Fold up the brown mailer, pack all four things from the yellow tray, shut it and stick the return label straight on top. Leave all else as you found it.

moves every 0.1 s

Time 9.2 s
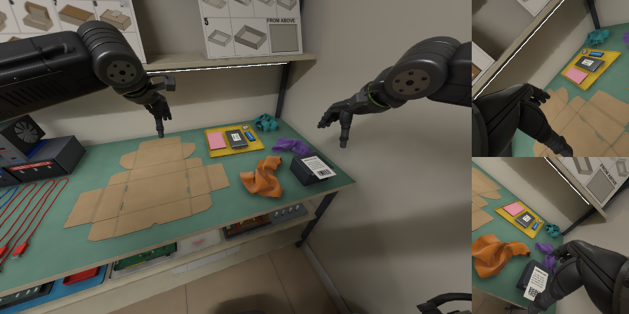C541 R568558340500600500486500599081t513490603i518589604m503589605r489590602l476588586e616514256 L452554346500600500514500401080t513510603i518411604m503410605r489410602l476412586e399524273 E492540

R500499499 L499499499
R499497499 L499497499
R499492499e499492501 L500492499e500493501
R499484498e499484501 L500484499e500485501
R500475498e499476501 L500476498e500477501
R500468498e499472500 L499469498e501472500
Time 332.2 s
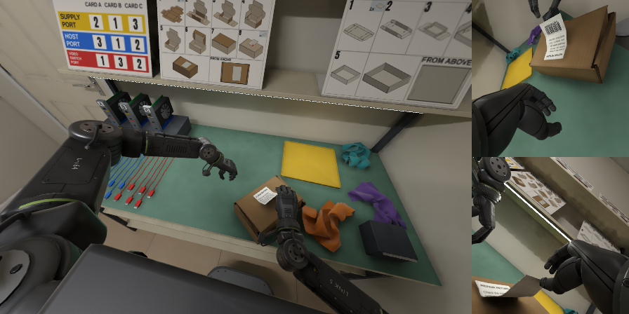C550 R540631314507564576506423564015t512526605i517553605m504553606r490553602l477555592e594617217 L492651344486599499401486492020t512477604i518445605m503444605r489444602l476442592e420566313 E513550

hold
L500500499
hold
hold
hold
L500490496
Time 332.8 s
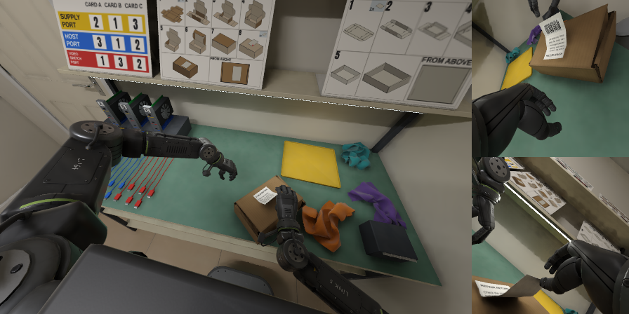C550 R540631314507564576506423564015t512526605i517553605m504553606r490553602l477555592e594617217 L492651344486599499401486492020t512477604i518445605m503444605r489444602l476442592e420567313 E513550

L499482492e494487500
L498482484
L498489477
L498498474
L498506477
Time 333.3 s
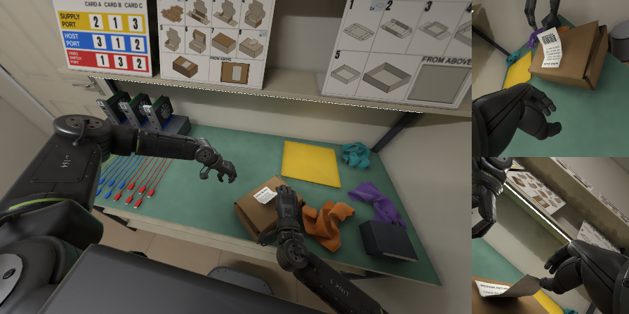C550 R540630314507564576506423564015t512526605i517553605m504553606r490553602l477555592e594617217 L491647337486599499401486492020t512477604i518445605m503444605r489444602l476442592e416562312 E513550

L499512484
L500514491
L500511496
hold
hold
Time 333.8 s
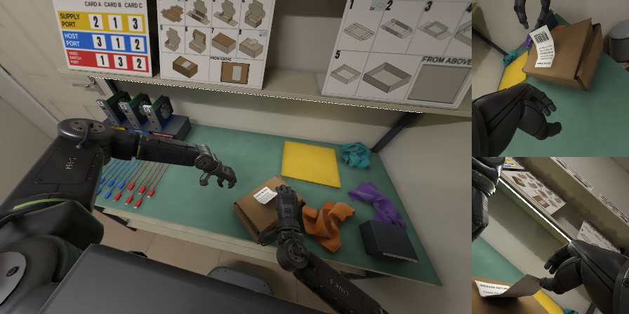C550 R540630314507564576506423564015t512526605i517553605m504553606r490553602l477555592e594617217 L491651334486599499401486492020t512477604i518445605m503444605r489444602l476442592e416564312 E513550

hold
hold
L500489499
L498478499
L490470500500496500500e485483494
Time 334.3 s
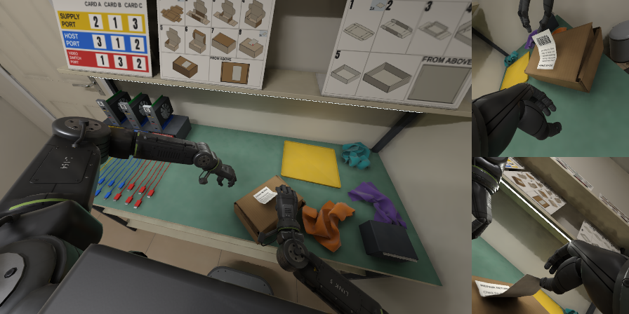C550 R540630314507564576506423564015t512526605i517553605m504553606r490553602l477555592e594617217 L491647334486599499401486491020t512477604i518445605m503444605r489444602l476442592e415563311 E513550

L478470501500492501500e477479489
L464474503500488501500
L453479504500484501500
L446482505499482501500
L444484505499481501500
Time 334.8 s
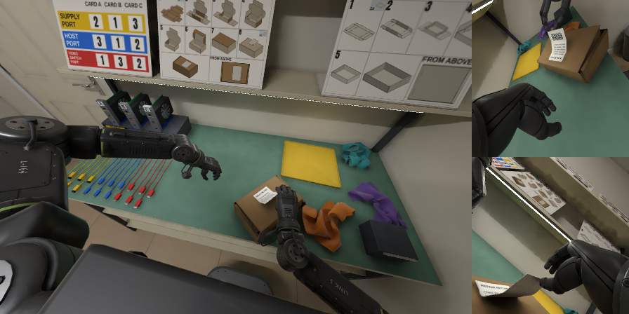C550 R540630314507564576506423564015t512526605i517553605m504553606r490553602l477555592e594617217 L474637336486599496405485472020t512477604i518445605m503444605r489444602l476442592e402556303 E513550

L443485505499480502500
L443485505499480502500
L443484505499480502500
L446485505499482502500
L462490503500487501500
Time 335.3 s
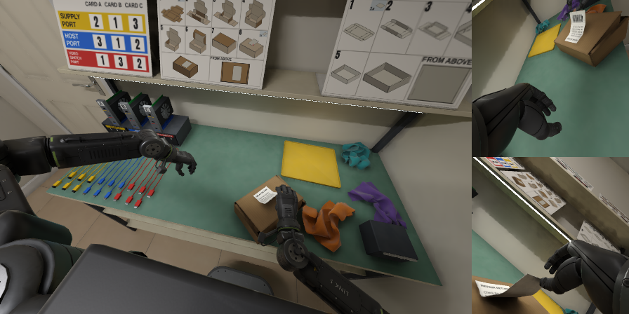C550 R540630314507564576506423564015t512526605i517553605m504553606r490553602l477555592e595617217 L451631338486599490417483447020t512477604i518445605m503444605r489444602l476442592e388554287 E513550

L480494501500493501500
hold
hold
hold
hold
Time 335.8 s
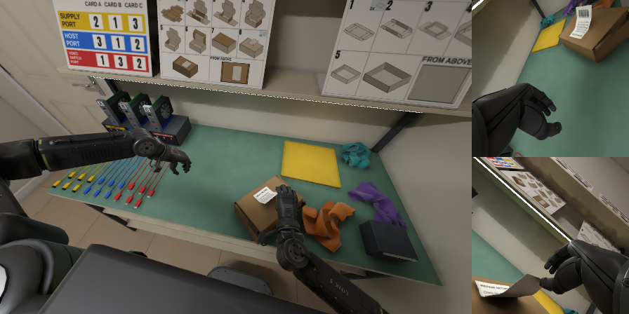C550 R540630314507564576506423564015t512526605i517553605m504553606r490553602l477555592e594617217 L447630338485598490419482444020t512477604i518445605m503444605r489444602l476442592e385554283 E513550

L520501497502502496500t500496500i500505500m500505500r500506500l500506500e505498509
L539502495504504492500e510500516
L554503493505506489500t500496500i500506500m500505500r500506500l501506500e515501523
L559504492506507488500t500496500i500506500m500505500r500506500l501506500
L560503492506507488500i500506500m500505500r500506500l500506500
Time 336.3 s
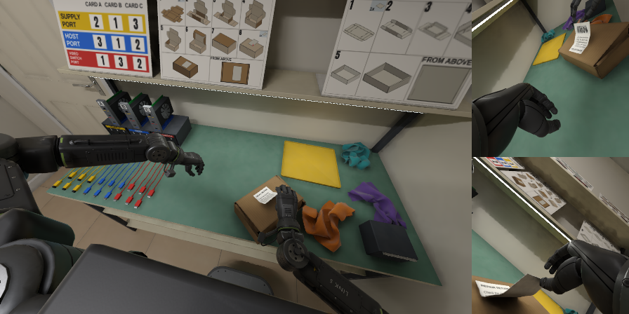C550 R540631314507564576506423564015t512526605i517553605m504553606r490553602l477555592e594617217 L462632337495600495415493448009t512473604i518451606m503450605r489451603l477449592e389554290 E513550

L561503492506507487500t500496500i500506500m500505500r500506500l500506500
L560503492506507487500t500496501i500505500m500506500r500505499l500505500
L561504492506507487500t500496500
L561504492506507487500t500495500
L561504492506507487500t501495498i499503499m500502499
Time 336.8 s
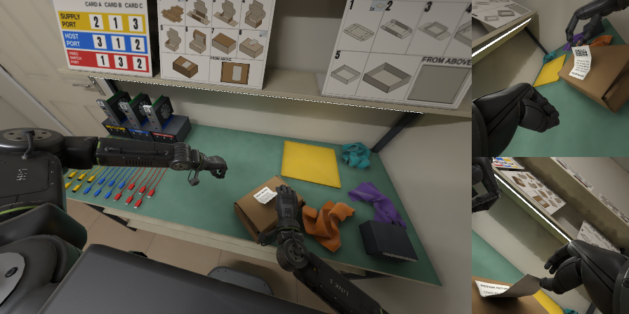C550 R540631314507564576506423564015t512526605i517553605m504553606r490553602l477555592e594617217 L487633335512599503411512457000t512467605i518458605m503458606r489458602l477456592e399560300 E513550

L560504492506507487500t502482493i499509496m501505497
L560504492506507487500t504470483i498517491m501509495
L560504492506506486500t507463475i498522487m501511494
L560504493506506486500t507466476i497522488
L560504493506506487500t507469478
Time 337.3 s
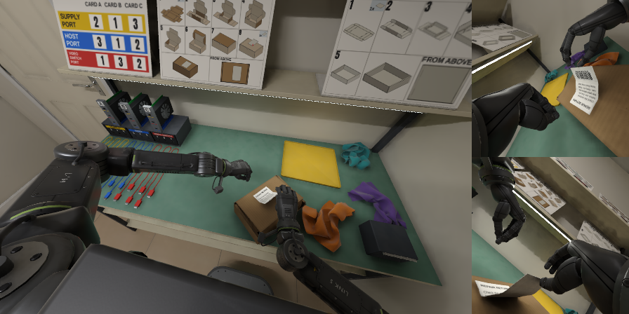C550 R540631314507564576506423564015t512526605i517553605m504553606r490553602l477555592e594617217 L515635332532594509411533469000t511459602i518461604m503459605r489458602l477456592e411575306 E513550

L558505492506506487500
L549511490505505489500
L537518486504504491500t507471480i498518489m501510494
L520523484503503494500t505478487i498514493m501508496
L507525484t507470479i498518489m501510494
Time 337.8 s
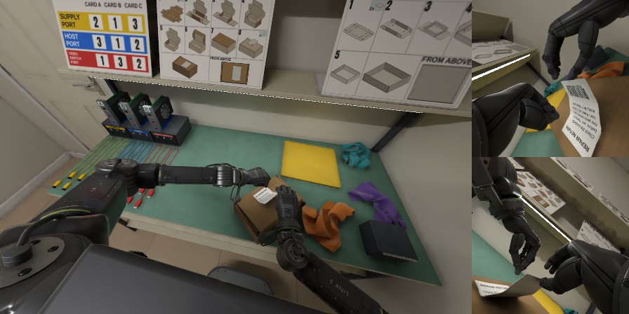C550 R540631314507564576506423564015t512526605i517553605m504553606r490553602l477555592e594617217 L532641328544589512414546477000t511459602i518460605m505459605r489458602l477456592e423590305 E513550

L499524487t507469478i498519489m501511494
L498522491
L499520494
L500517496
L500512498t507471479m502510494
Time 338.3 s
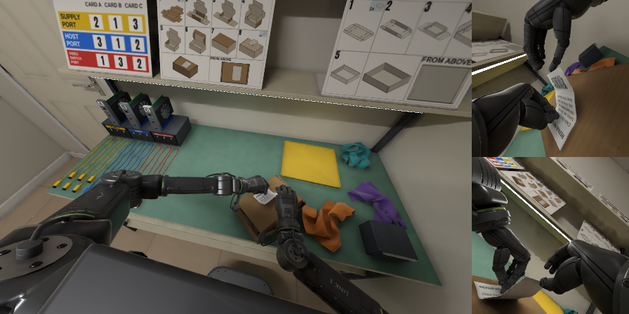C550 R540631314507564576506423564015t512526605i517553605m504553606r490553602l477555592e594617217 L532649325545588512415547477000t511457601i517461604m503459605r489458602l477456592e424597300 E513550

Lt507472480i498518489
Lt507473482i498518490
Lt507472480i498519489
Lt508471479
Lt507472480
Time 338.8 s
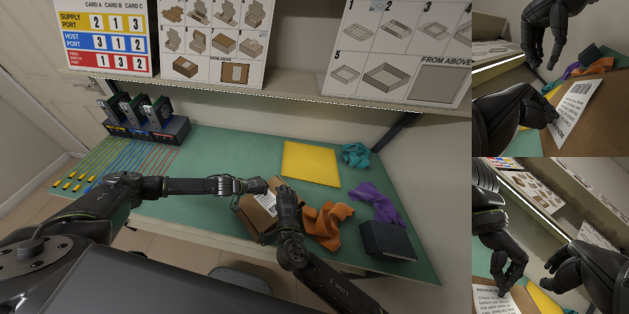C550 R540631314507564576506423564015t512526605i517553605m504553606r490553602l477555592e594617217 L532651325545588512415547478000t511456601i518461604m502459604r489458602l477456592e424598300 E513550

hold
hold
hold
hold
hold
hold
Lt507474481
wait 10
R511493485t501499500i500501500m500502500r500502500l500501500 L501493497
R523486471500501500500t501493500i500507500m500507500r500507500l500507500e527480479 L503485494
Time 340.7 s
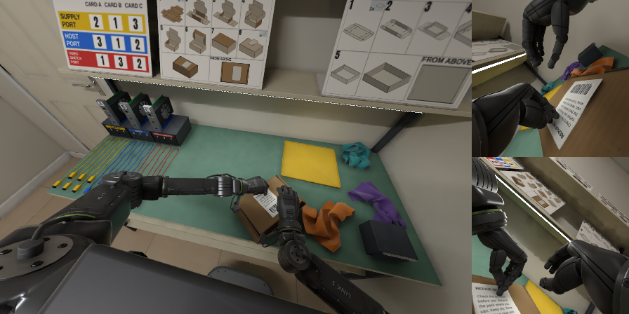C550 R542630312507564576506423564016t512525605i518554605m504554606r490554602l477556592e595616216 L532650325545588512415547477000t511453600i517461604m502459604r489458602l477456592e424598299 E513550

R535482461500503500500t500487500i500512500m500512500r500512500l500511500e536470471 L508483488
R541483459500505500500l500511500e537464470 L513488481t507476482
R545486461500507500500e536460471 L514498479
R547487463501508500500e535456474 L512506481
R547487464501508500500r500501500 L507512488
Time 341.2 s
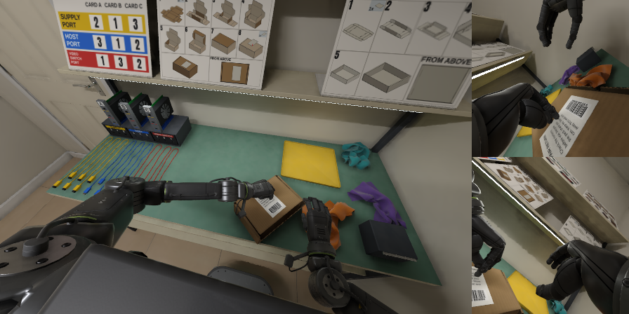C550 R560623296513564575512423563040t512513605i518565605m504565606r490565602l477568592e610602204 L537648318545589512414546477000t511453599i517462604m502459604r489458602l477456592e425601298 E513550

R545488467501508499500 L503515493
R531491476 L501511497
hold
R505498495500502500500
hold
